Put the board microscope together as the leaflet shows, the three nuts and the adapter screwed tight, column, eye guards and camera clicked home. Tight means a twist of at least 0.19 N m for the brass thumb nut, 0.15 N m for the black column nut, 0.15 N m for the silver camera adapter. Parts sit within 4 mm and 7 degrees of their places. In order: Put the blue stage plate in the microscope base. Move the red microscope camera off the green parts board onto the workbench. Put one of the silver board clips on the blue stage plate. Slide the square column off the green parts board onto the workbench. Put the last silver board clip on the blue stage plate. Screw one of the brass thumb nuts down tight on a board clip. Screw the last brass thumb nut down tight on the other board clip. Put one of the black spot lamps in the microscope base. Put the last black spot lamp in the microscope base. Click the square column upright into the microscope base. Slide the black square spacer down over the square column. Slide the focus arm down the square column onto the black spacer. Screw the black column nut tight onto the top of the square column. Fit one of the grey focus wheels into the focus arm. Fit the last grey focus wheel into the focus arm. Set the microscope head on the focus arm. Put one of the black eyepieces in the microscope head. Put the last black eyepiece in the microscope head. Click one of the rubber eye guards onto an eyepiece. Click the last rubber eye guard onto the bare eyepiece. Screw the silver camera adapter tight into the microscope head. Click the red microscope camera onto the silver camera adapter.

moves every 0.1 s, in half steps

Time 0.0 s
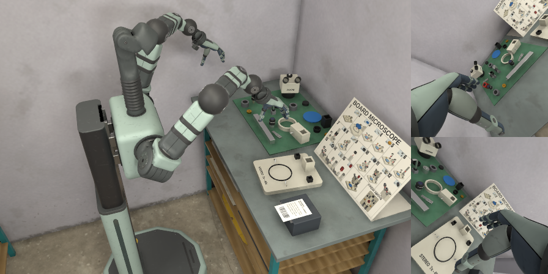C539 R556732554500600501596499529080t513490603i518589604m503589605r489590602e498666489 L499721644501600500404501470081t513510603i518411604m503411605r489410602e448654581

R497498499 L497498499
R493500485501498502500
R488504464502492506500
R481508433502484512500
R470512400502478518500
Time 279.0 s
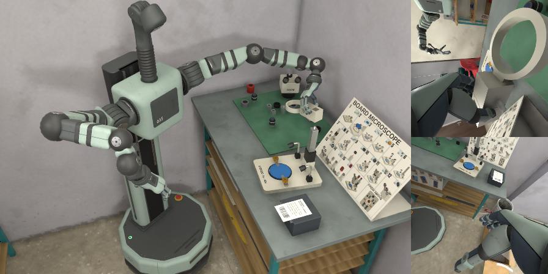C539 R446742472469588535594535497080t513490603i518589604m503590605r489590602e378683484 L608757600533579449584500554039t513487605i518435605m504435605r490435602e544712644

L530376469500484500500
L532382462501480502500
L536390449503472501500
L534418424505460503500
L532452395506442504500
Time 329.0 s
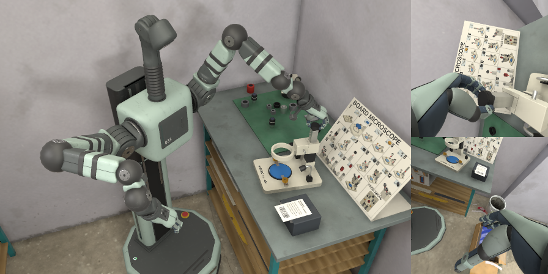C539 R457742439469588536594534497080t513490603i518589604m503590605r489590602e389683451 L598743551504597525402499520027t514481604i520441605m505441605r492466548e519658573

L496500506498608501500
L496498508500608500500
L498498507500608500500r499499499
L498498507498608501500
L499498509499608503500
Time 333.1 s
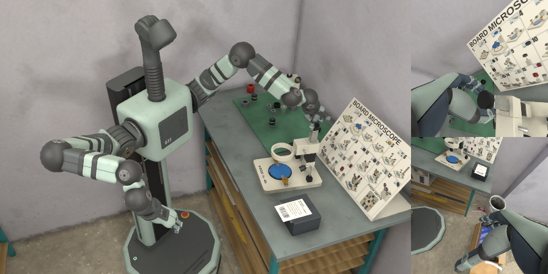C539 R457742439469588535594534497080t513490603i518589604m503590605r489590602e389683451 L598743552499600500448500415041t513488605i520434606m506434605r492466555e526669555

L499500503500420500500
L498502501500440500500
L497500503500466500500
hold
L497498505
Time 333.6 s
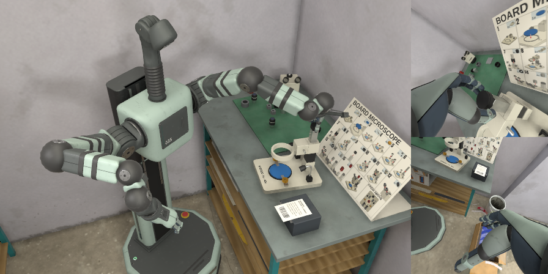C539 R457742439469588536594534497080t513490603i518589604m503590605r489590602e389683451 L598743551499600500492500400041t513488605i520434606m506434605r492466555e531683544

hold
Lt500498500i500502500m500502500
Lt500495500i500505500m500505500
L499500503499502498500i500506500m500505500
Lt500495500i500506500m500505500
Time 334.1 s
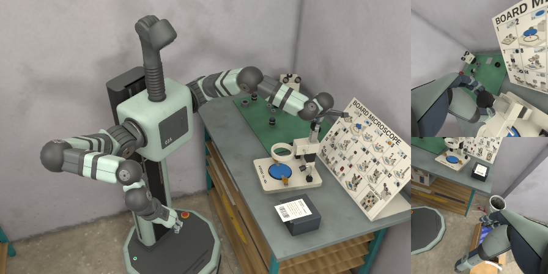C539 R457742439469588536594534497080t513490603i518589604m503590605r489590602e389683451 L598743551499600500492500400035t513485605i520437606m506437605r492466555e531683544

L497500505499502498500t500495500i500506500m500505500
Li500504500m499500500
L499500503500502500500t500493499i499504499m500504499
L499500503500504500500t501484496i499508498m500507497r500500498
L499500503500508500500t502477493i498511497m500511496
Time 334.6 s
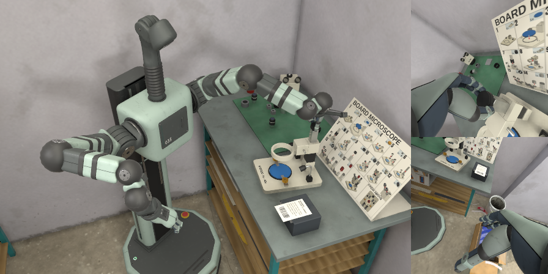C539 R457742439469588536594534497080t513490603i518589604m503590605r489590602e389683451 L598743551500600500490500401029t513482605i520441606m505440606r492466555e530682545

L499500504500524500500r500500497
L500498506500546500500t501477493i498513496m499512496
L498498507498574501500r500500498
L500498506498596501500r500500498
L499498504498604501500
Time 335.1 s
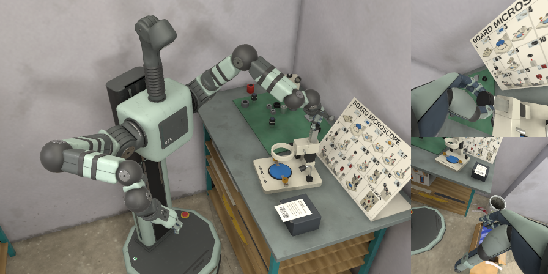C539 R457742439469588536594534497080t513490603i518589604m503590605r489590602e389683451 L598743551500600500440499420027t514481605i519442605m505441605r492466551e525667559

L499498504500606500500i499512497r500500498
L499498504500608500500
L499498504498608501500t499477493r500499498
L499498504498608501500
L499498504498608501500
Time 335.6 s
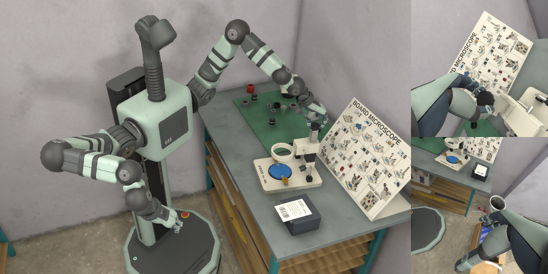C539 R457742439469588536594534497080t513490603i518589604m503590605r489590602e389683451 L598743551499600500400499498027t514481605i520442605m504441605r492466549e522658586

L499498504498608501500r500499499
L499498504500608500500
L499498504500608500500
L499498504498608501500
L499498504498610501500
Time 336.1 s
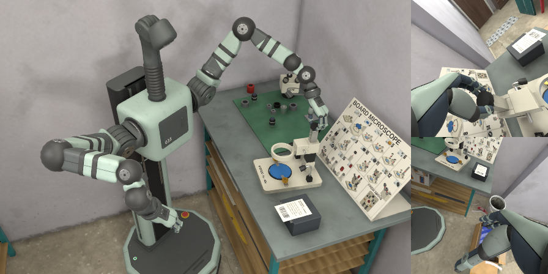C539 R457742439469588535594534497080t513490603i518589604m503590605r489590602e389683451 L598743551499600500454499589027t513481605i520442605m504441605r492464548e531666605

L499498504500608500500
L499498504500608500500
L499498503500604500500
L499498504500590500500
L499498504500568500500
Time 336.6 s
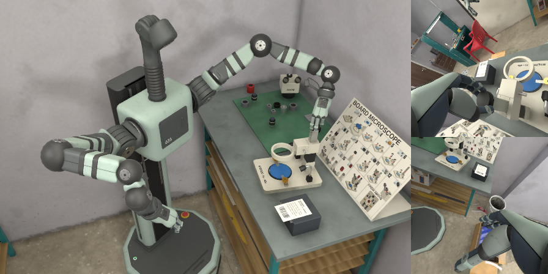C539 R457742439469588535594535497080t513490603i518589604m503590605r489590602e389683451 L598743551500600500539500592027t513481605i520442605m504441605r492464548e547682600

L499498504501538502500
hold
hold
hold
L499498504502496499500t500488497i499507498m501506498
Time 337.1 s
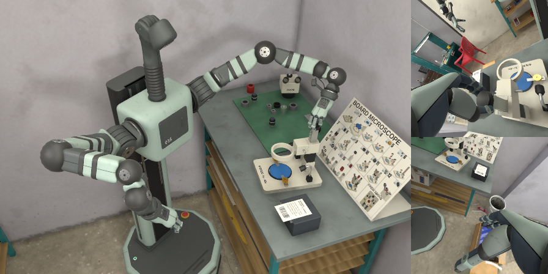C539 R457742439469588535594534497080t513490603i518589604m503590605r489590602e389683451 L598743551500600500561500580027t512481605i520442606m504441605r492464548e550687598

L499498503502490499500t501500500i500501500m500501500
L499498503500476500500t500501500i500499500m499500500
L499498503500458500500m499500500
L499498503502428499500t500501500i500499500m500499500
L499498503502402499500e440432530
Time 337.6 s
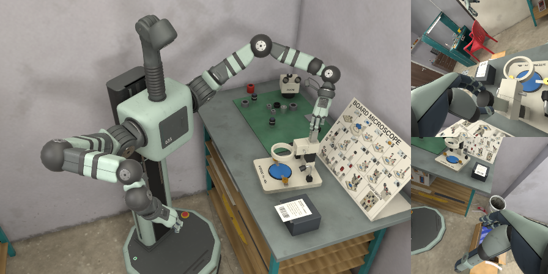C539 R457742439469588535594535497080t513490603i518589604m503590605r489590602e389683451 L598743551500600500531500595031t512483605i521439606m504439606r492464548e544679601

L497498503501392497500t501505500i499496500m500495500
L497498503501390497500t501506499i499493499m501494499r500501504
L498498501501390497500t500504500r500502505
L500500500501390497500i500498500m501499500r500502505
L500500500501390497500i500501500r500501504
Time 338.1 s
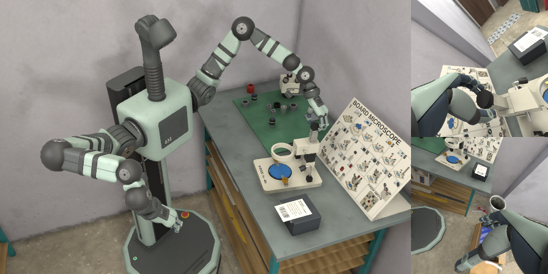C539 R457742439469588535594535497080t513490603i518589604m503590605r489590602e389683451 L598743552500600501434499575043t513488604i520432605m505433605r492466552e528663603

L500498500501390497500t500499500r500500503
L500498500501390497500
L498498501500390500500
L500500500500390500500
L500500500502390499500
